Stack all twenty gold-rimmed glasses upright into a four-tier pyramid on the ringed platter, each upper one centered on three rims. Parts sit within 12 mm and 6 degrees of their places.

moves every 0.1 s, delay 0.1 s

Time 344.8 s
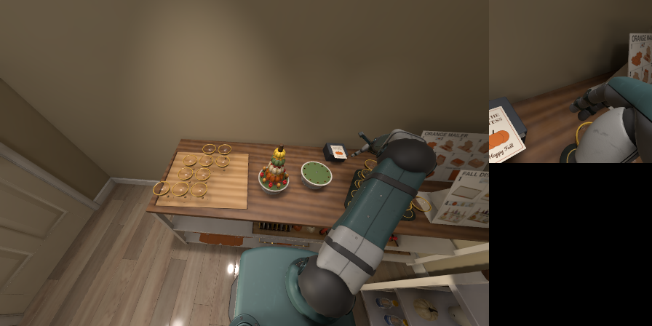C550 R651660407486593534589497545096t515491624i521603625m504604626e587567314

R444487511497488498500
R443487511497488498500
R443487510497488498500
R443488510497488498500
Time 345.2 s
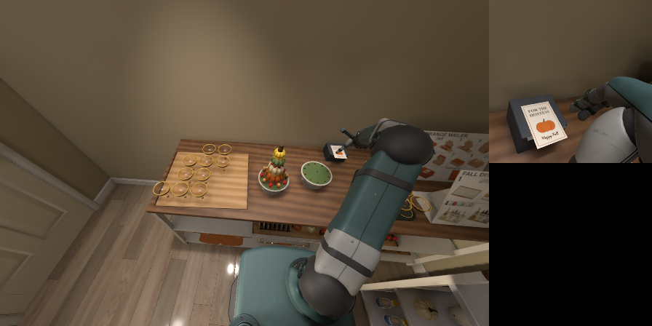C550 R628655411483595527580497560096t515491624i521603625m504604626e577558313

R443487511498487498500
R443487511498487498500
R444487510497487498500
R444487510497487498500
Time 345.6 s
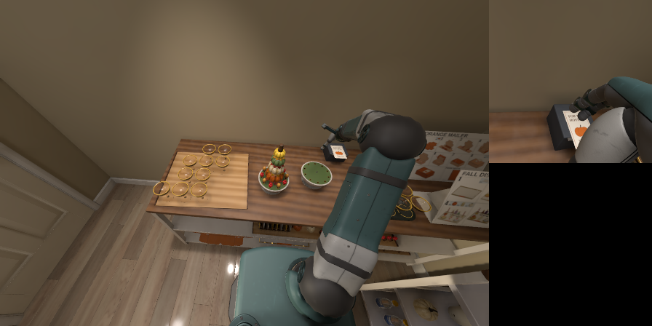C550 R604649414482596521567496574096t515491624i521603625m504604626e567552311

R443487510498487498500
R443486510498487498500
R443487510498487498500
R443487510499486497500
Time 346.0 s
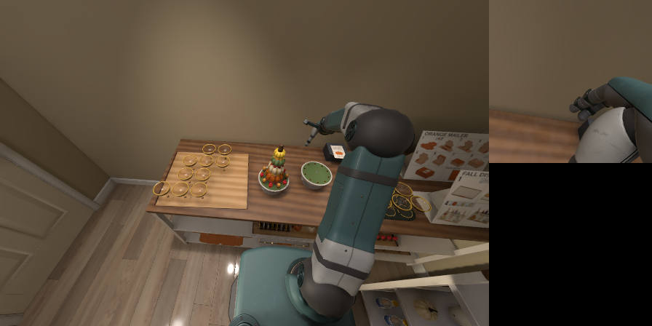C550 R580643418482597514551497586096t515491624i521603625m504604626e558549310

R443487510499486497500
R443487510499486498500
R442487510499487498500
R443487509498487498500
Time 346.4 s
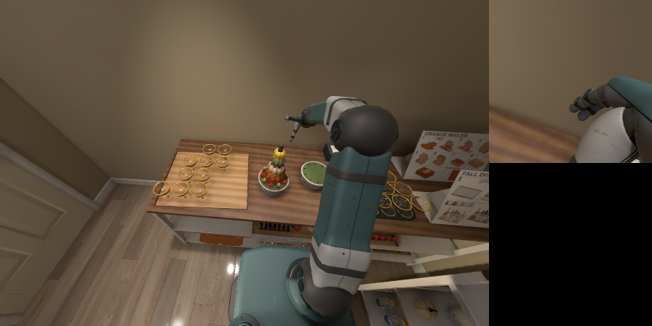C550 R557638421485598509532497595096t515491624i521603625m504604626e549548310

R443487509499486497500
R443487509499486497500
R442487509499487497500
R442487509499487498500
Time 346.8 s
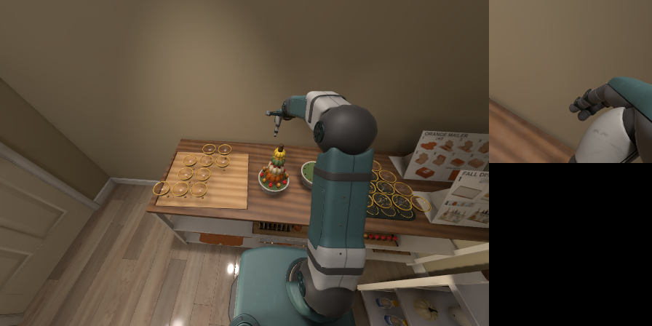C550 R530631425489599503509498600096t515491624i521603625m504604626e542549312

R443488508500487497500
R443487508500487497500
R443487508500488497500
R443487509500488498500
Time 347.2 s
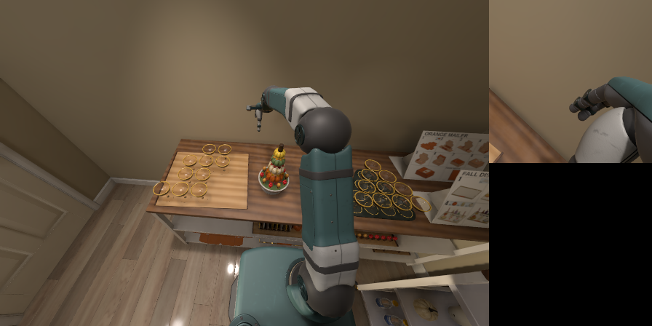C550 R509627428492600501492498600096t515491624i521603625m504604626e533554316

R443489509500488497500
R444498508500488497500
R445509507500489498500
R452525507501490498500
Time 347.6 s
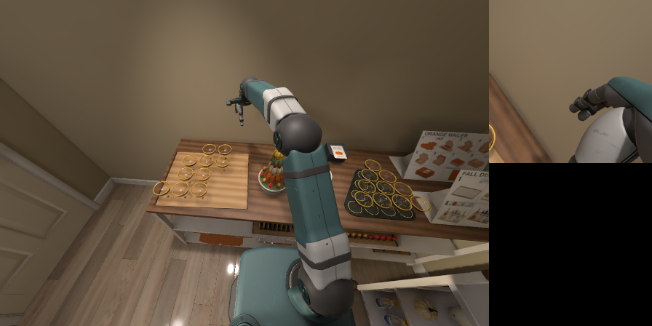C550 R485624432497600499474500597096t515491624i521603625m504604626e523564322

R461538506501492498500
R471547504501494499500
R479552502501496500500
R485555501500498500500
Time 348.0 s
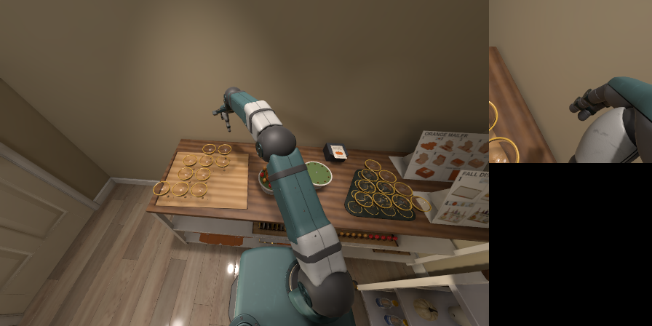C550 R470641434500600500463500593096t515491624i521603625m504604626e516576328

R490556501500498500500
R494556501
R496554500
R498543500
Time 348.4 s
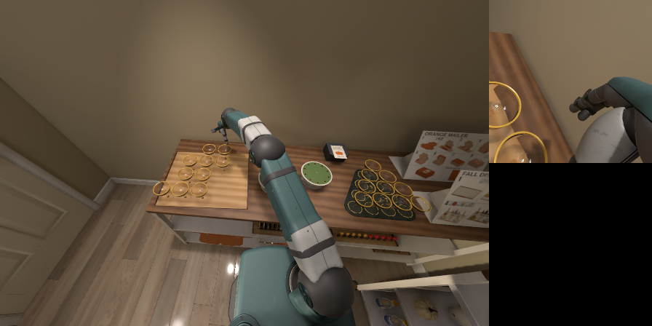C550 R466666434500600500461500592096t515491624i521603625m504604626e513588332

R500530500
R500515500
R500505500
R500500500
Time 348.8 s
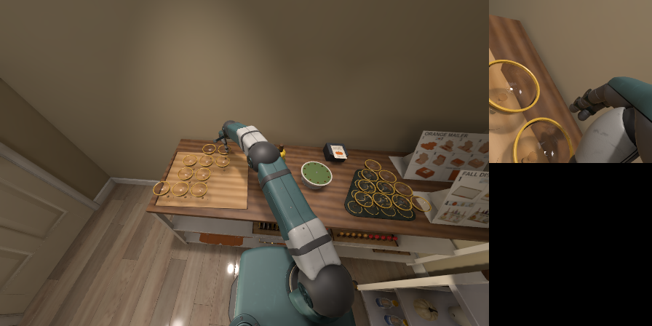C550 R466677434500600500461500592096t515491624i521603625m504604626e513593333

hold
R501501500
R500508500
R500517500
R500520500
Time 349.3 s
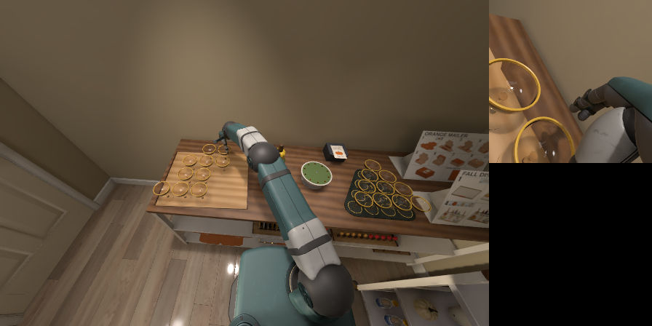C550 R465679434500600500461500592096t515491624i521603625m504604626e512595334

R501518500
R501510500
hold
R500500500
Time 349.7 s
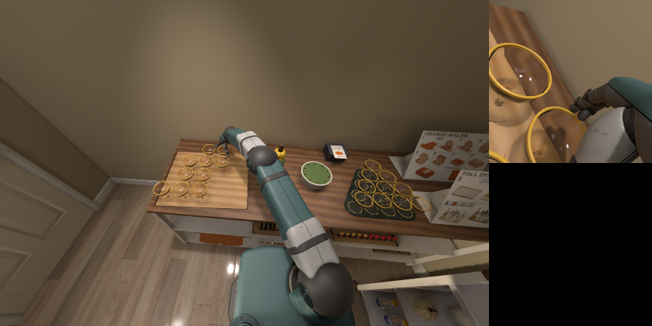C550 R466685434500600500461500592096t515491624i521603625m504604626e512598334

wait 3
Rt500507501i500493501m500496500
hold
Ri500494500
Rt500504500i500496500m500496500
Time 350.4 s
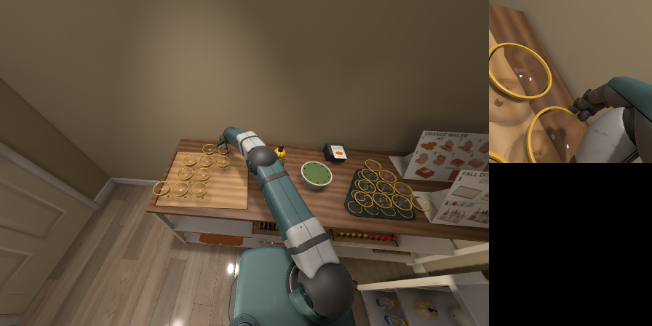C550 R466685434500600500461500592086t516497625i521597626m504600626e512598334

Ri500496500m500496500
Rt500503500i500495500m500496500
Rt500503500i500499500m500496500
Rt500499500i500501500m500496500
Rm500495500
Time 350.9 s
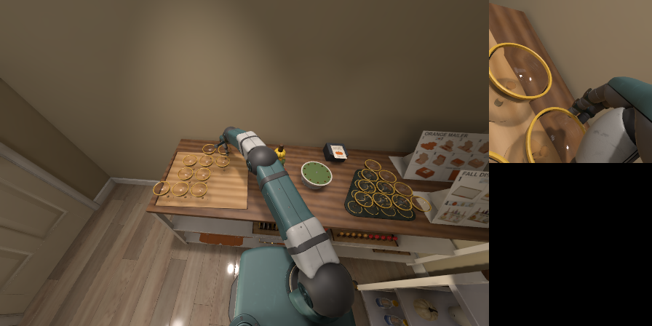C550 R466686434500600500461500592080t516499625i521594625m504595626e512598334

Rm500495500
Rm500495500
Ri500499500m500500499
Rt500508501i499494501m500499500
Rt500515501i499490501m500497500
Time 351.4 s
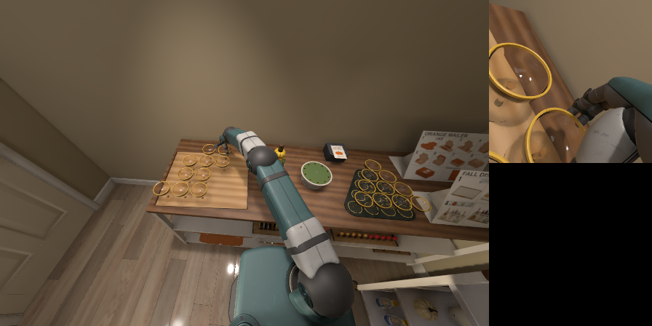C550 R466685434500600500461500592080t516498625i521594625m504591625e512598334

Rt500520501i499487501m500494500
Rm500493500
Ri500487500m500492499
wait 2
Rm501494499
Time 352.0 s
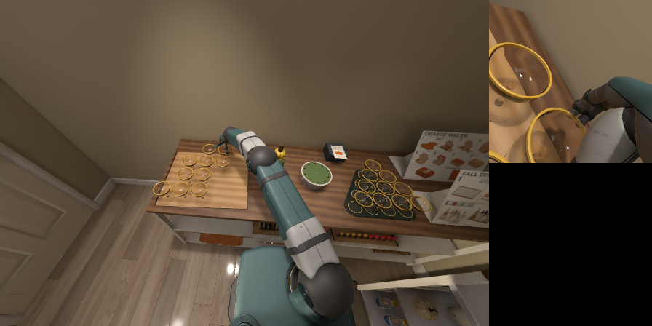C550 R466686434500600500461500592076t515500625i521592625m504590625e512598334

hold
R500492500
R501479500
R502464500
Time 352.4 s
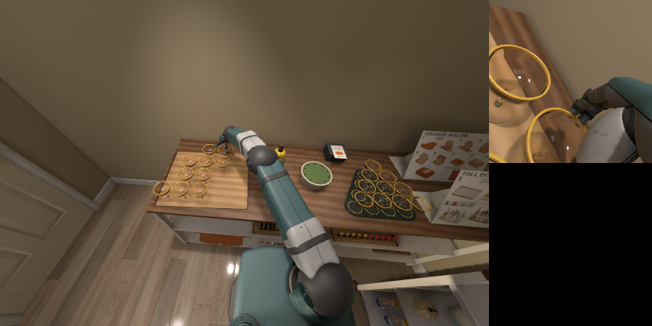C550 R466682434500600500461500592076t515500625i522592625m504590625e513595334

R504452499
R508447498500501500500
R512446498
R518447497500502500500
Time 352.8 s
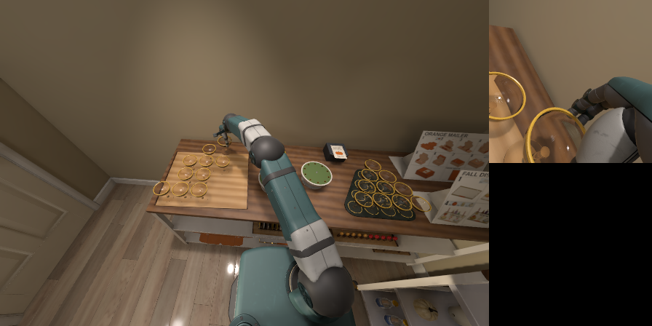C550 R469660434500600501462499593076t515500625i522592625m504590625e515581330

R524450496499503500500
R531457494499504500500
R539465493500505500500
R547475492500506500500t502518500i499489501m500494500
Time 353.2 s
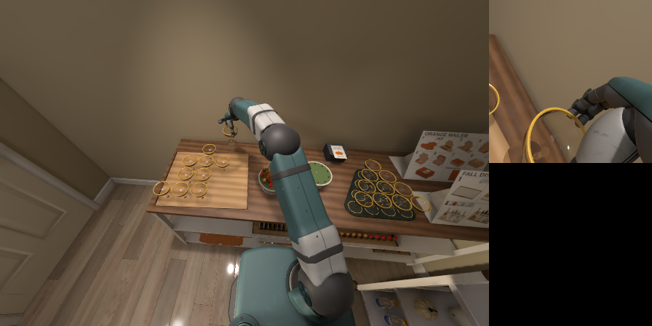C550 R482642431500600500468499595076t515500625i522592625m504590625e522567324

R552484491499507500500
R554492491499508500500
R554497490500508500500
R555498489500508500500
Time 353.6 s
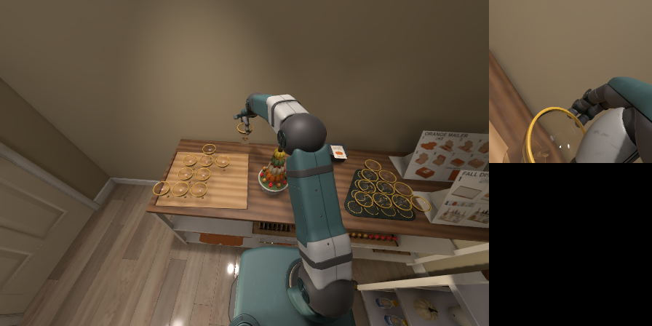C550 R504637428500600500479499598076t516501625i521593626m504590625e532556318

R556498489499508500500
R555499489499508500500
R555499488500509500500
R555499486500509500500
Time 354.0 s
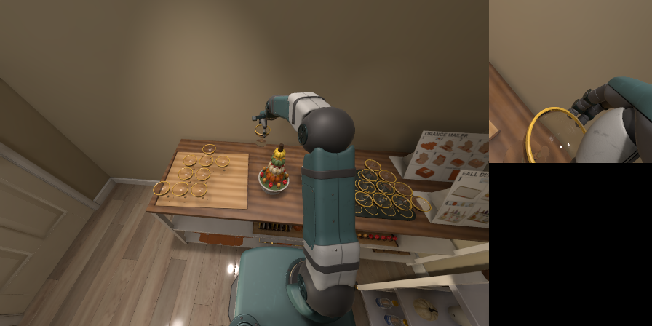C550 R527637423500600500492500600076t516501625i521593626m504590625e540550313

R555499485500509500500
R555499485499509499500t499517501
R555498485499509499500
R554499484500510500500
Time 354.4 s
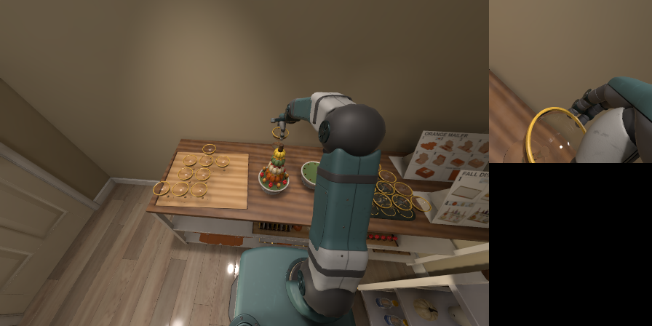C550 R550637416500600500506500600076t515501625i521592626m504590625e548546308

R555498483500510500500
R555498483500510500500
R554498483500510500500
R554499482499510500500
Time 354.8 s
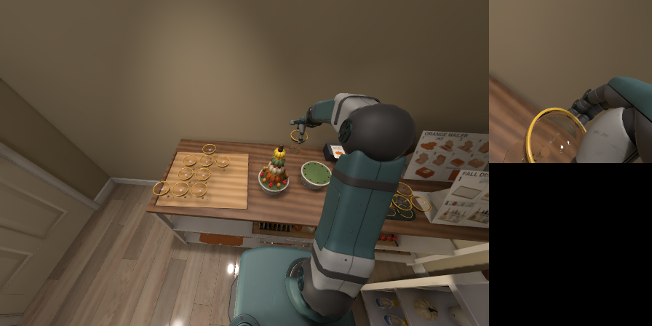C550 R573636410500600500521500598076t515501625i521592626m504590625e555544303

R554499481499510499500
R554499481500510499500
R554499480500510499500
R553499480500510500500
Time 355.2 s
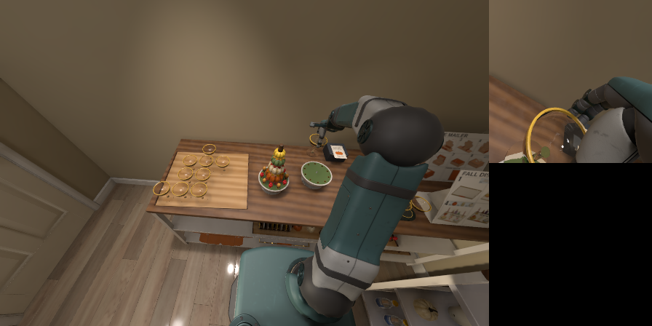C550 R596636402500600500536500593076t515501625i521592626m504590625e561543300

R554499480500510500500t502518500
R554499479500510500500
R553499479500510500500
R553498478500510500500
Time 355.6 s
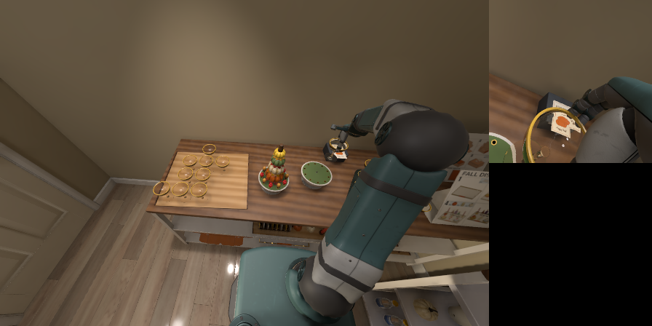C550 R618636394500600500550500587076t516501625i521592626m504590625e568544298

R553498478500510499500
R553498478500509499500
R553499478500509500500
R552500478500509500500
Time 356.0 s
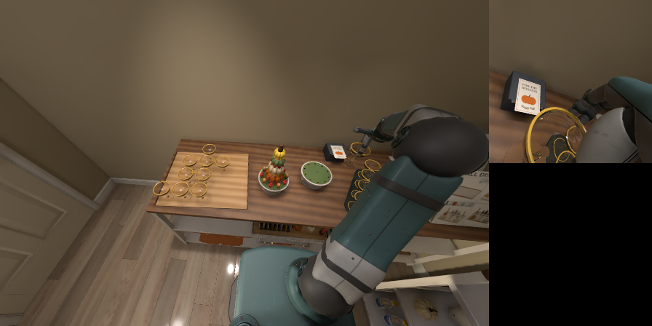C550 R640635385500600500562500579076t516501625i521592626m504590625e576546297

R552502478500509500500
R552506479500509500500t500517501m500493500
R550512479500508500500
R545522481500507499500
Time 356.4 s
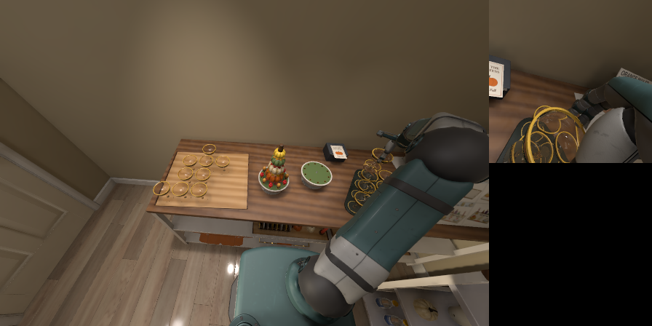C550 R662638377499600500572501569076t516500625i521592626m504590625e586551297

R537533484500506499500
R525536489500504499500
R513532494
R504521497
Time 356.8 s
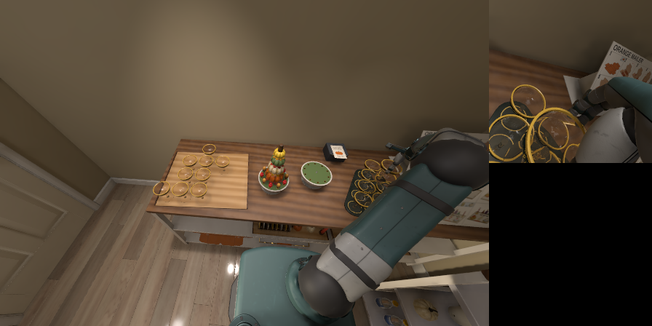C550 R673652372500600499576501565076t516500625i521592626m504590626e594560299

hold
R500501499
hold
Rt499518500i500489500m500494499
R500503501
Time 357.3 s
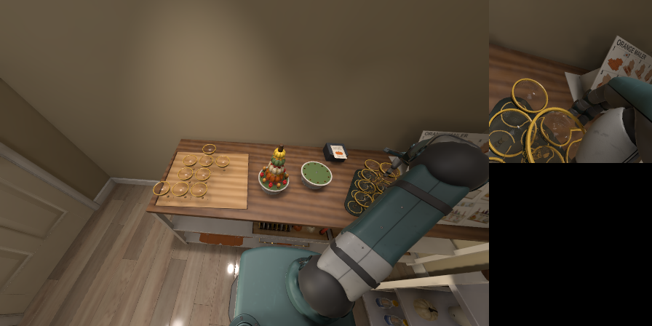C550 R674655372500600500576500565076t516500625i521592626m504590626e595560300

R501508501
R501512501
R500512501
R499509500
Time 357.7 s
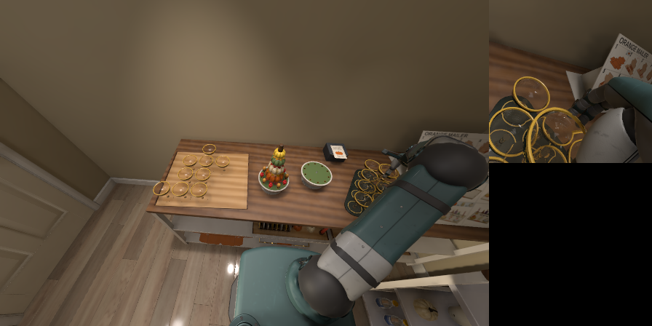C550 R674659372500600500576500565076t515500625i521592625m504590625e596563301

R500504500
hold
hold
hold
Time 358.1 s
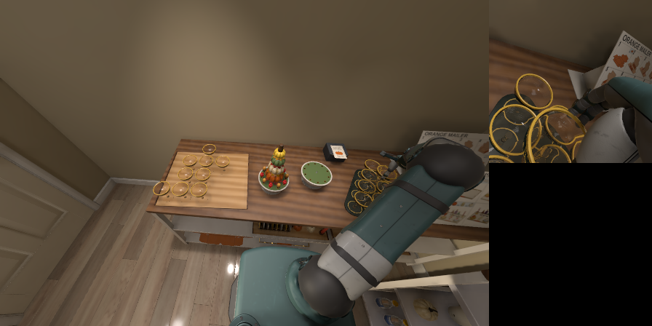C550 R674660372500600500576500565076t515500625i522592626m504590625e596563301

Rt501509501i500494501m500497500
Rt500499500i500499500m500499500
Rt500498500i500502500m500502500
Rt500496500i500504500m500504500
Rt500491499i500511500m500514500
Rt500490499
Rt500495500m500509500
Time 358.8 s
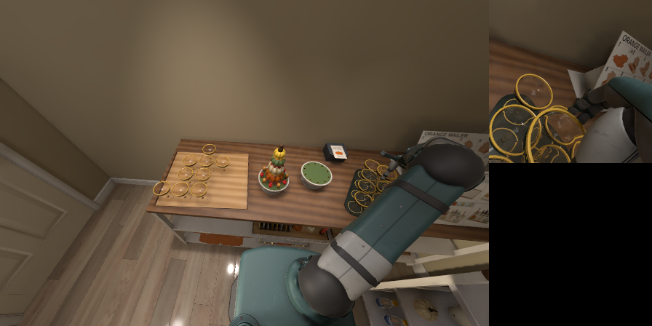C550 R674660372500600500576500565096t515491624i522602625m504601626e596563301

Rm500502500
hold
hold
hold
R499486501
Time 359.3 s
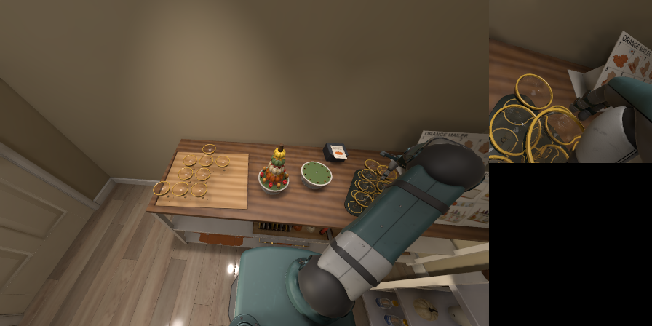C550 R674660372500600500576500565096t515490623i522604625m504604626e596563301

R495473503
R481470513501498500500
R467477524501496501500
R458487532501494501500
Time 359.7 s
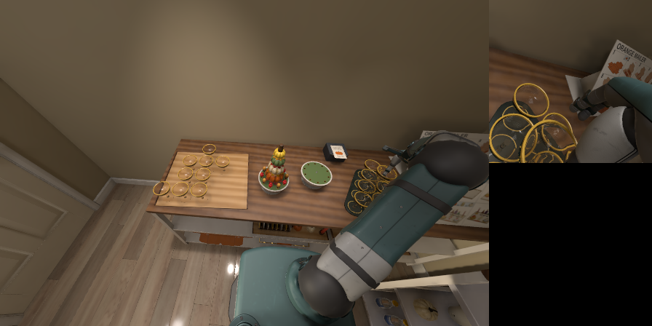C550 R667649378500600501574500568096t515490624i522604625m504604626e591557301

R455496534501493501500
R454500534502493501500
R453501535502493502500
R453501535502493502500
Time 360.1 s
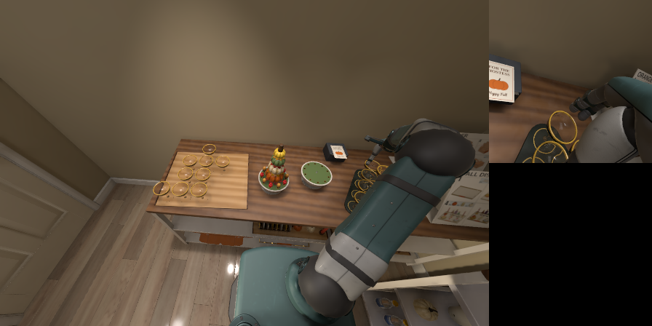C550 R650648390498600503567499574096t515490624i522604625m504604626e583555305

R453501535502493502500
R454501535502493502500
R454501535501493502500
R453501535501493502500
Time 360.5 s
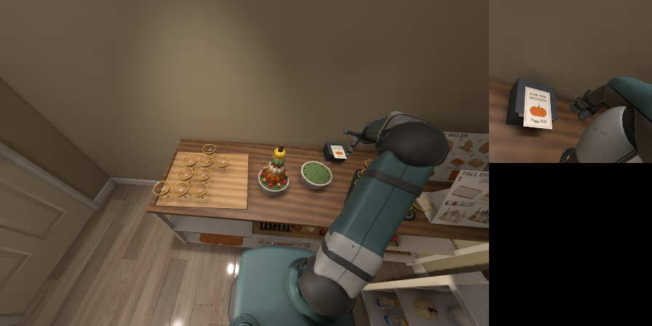C550 R630649404495600505559499580096t515490624i522604625m504604626e576556311

R452501534502493502500
R452501532502494502500
R451500531502494502500
R450501530501493502500
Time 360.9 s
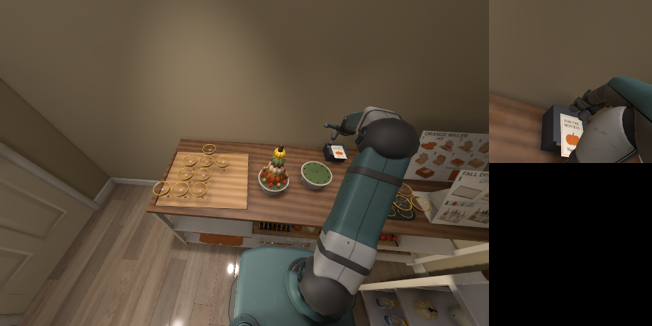C550 R610649418492600506551499586096t515490624i522604625m504604626e570559317

R449501529501493502500
R449501527502494502500
R448501524502494502500
R447501522501494502500
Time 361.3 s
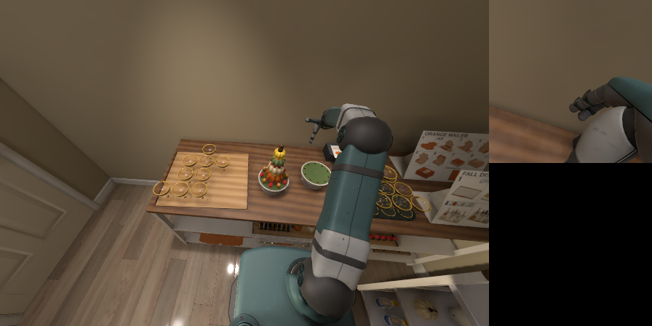C550 R588650430489599507543499590096t515490624i522604625m504604626e562562322

R446501520501494502500
R445502518501494502500
R444501515501495503500
R444501511501495503500
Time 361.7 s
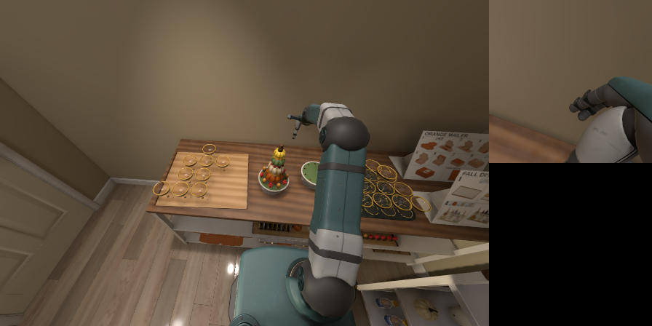C550 R565650438485599507534499594096t515490624i522604625m504604626e553565326

R443501508501494502500
R442501504501494502500
R442501501501495503500
R443500496501495503500
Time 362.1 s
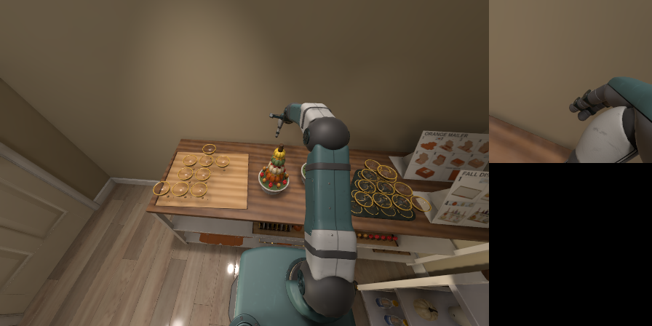C550 R540651441481598506526499597096t515490624i522604625m504604626e544566327

R443501492501494502500
R444501488501494502500
R445501483500494503500
R446501479500494503500
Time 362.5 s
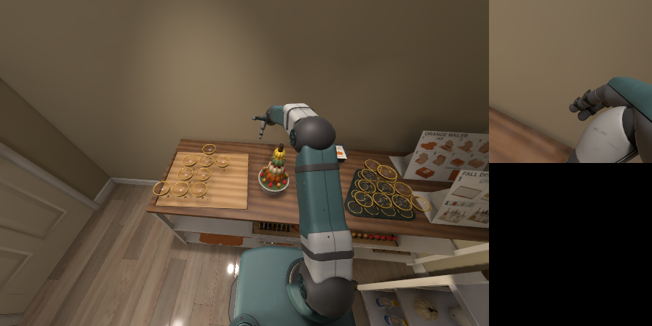C550 R517651437477597506517498598096t515490624i522604625m504604626e536563325

R447500476500494502500
R448501474500494502500
R449501473500494502500
R450505472499494502500
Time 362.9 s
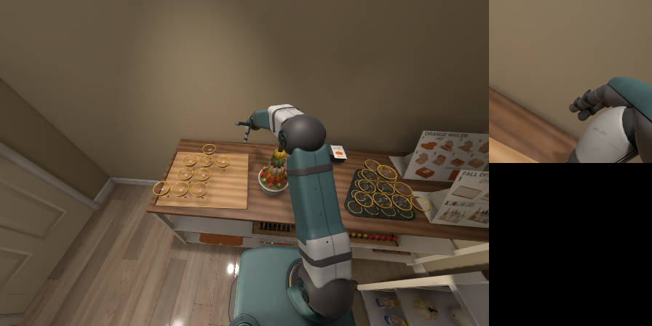C550 R494652426474596503508499600096t515490624i522604625m504604626e528559320

R450509472499494502500
R453518474500494502500
R458528477500494502500
R467539481499496502500
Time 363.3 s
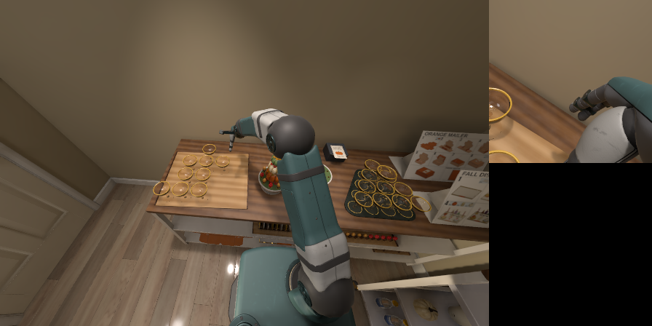C550 R474657414471596500499499600096t515490624i522604625m504604626e520560318

R476544487499497501500
R486540492
R494530496
R498516498
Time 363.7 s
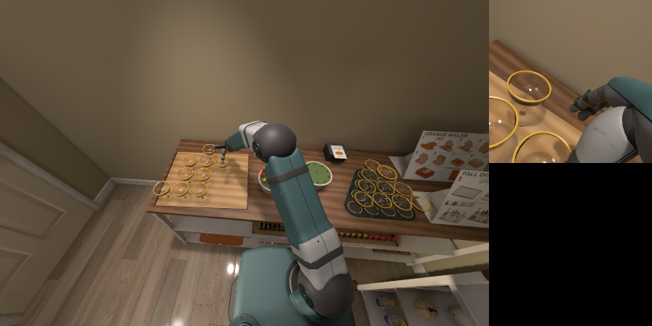C550 R466674409470595498495501600096t515490624i522604625m504604626e515568322

hold
hold
hold
R500509501
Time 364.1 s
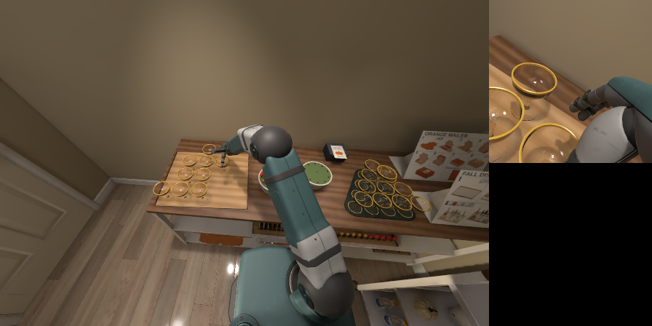C550 R465677409469595498495500600096t515490624i522604625m504604626e514569322

R500518501
R500521501
R500518500
R501510500
